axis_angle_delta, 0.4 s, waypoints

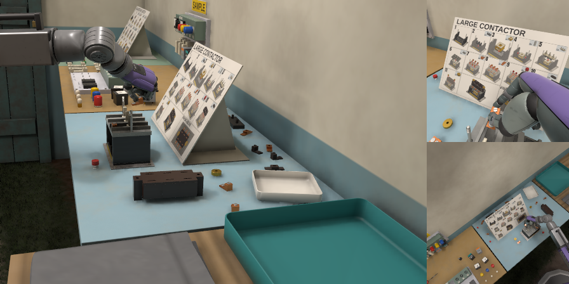R 697 248 153, -19 48 -85, 90 43 4, 0, tips 15 38 122, 16 61 122, 7 33 74, -8 28 67, -17 31 59. Base. Camera 987 -987 479, -6 94 -34, 99 8 5

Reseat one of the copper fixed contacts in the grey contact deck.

position: -0.3 0.2 -2.1; rotation: -0.63 -0.70 -0.33 6.3; gripper: 0.1; thumb: 0.1 0.8 -0.3; index: 0.1 -0.6 -0.1; middle: 0.0 0.0 -0.2; ring: 0.0 0.1 -0.2; little: 0.1 0.0 0.1
base: 0.0 0.0 0.0
